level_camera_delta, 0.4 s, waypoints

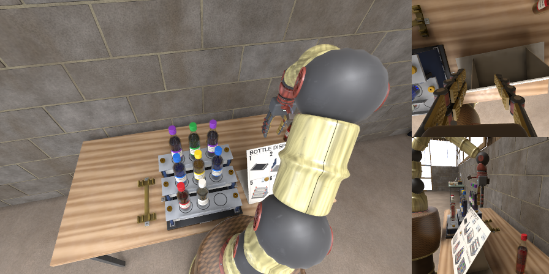R 305 645 565, -1 100 -1, 100 1 9, 54. Base. Camera 1716, 0 77 63, 100 0 0

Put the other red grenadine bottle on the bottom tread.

R608524603501537499500 B500500500
